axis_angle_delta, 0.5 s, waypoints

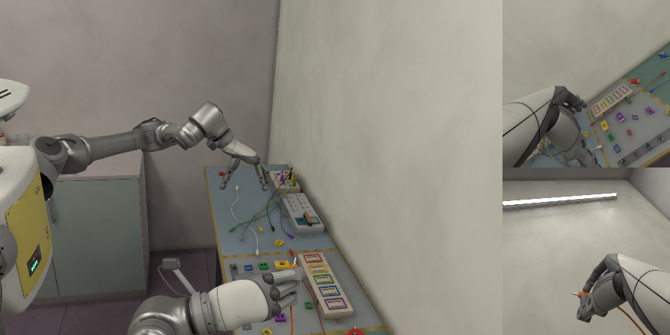R 631 -321 462, 86 49 -12, 46 -66 60, 0, tips 18 39 122, 20 59 123, 7 49 67, -11 47 60. L 637 224 334, 0 0 -100, -100 0 0, 104, tips 9 10 133, 25 -112 135, 7 -113 135, -11 -113 131. Base. Camera 446 -836 901, 18 89 -42, 98 -17 5

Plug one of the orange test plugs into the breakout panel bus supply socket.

right position: -2.7 -1.3 6.3; rotation: 0.41 -0.72 -0.56 3.8; gripper: 0.0; thumb: 0.2 1.7 -0.7; index: 0.2 -1.6 -0.9; middle: 0.0 0.0 0.0; ring: 0.0 0.0 0.0
left position: 0.0 0.0 0.1
